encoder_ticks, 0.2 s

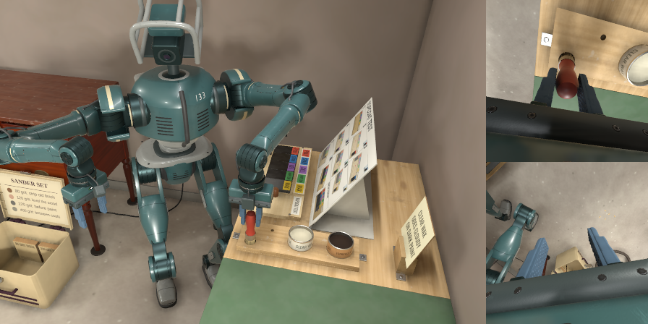R joints 88 73 -73 120 -83 103 9, 369 -322 113, -1 -1 -100, 62 -79 0, 60. L joints 111 18 -112 78 -67 81 20, 523 82 98, -1 1 -100, 56 83 0, 31. Torso joints 276. Base. Camera 1275 -233 845, -77 30 -56, 36 93 1
3046,2883,1212,3412,1099,3224,2153,60,3306,2255,777,2931,1281,2972,2273,31,276,0,0,2048

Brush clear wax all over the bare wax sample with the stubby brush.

3046,2882,1212,3412,1099,3224,2152,60,3304,2254,777,2930,1280,2971,2272,0,276,0,0,2048
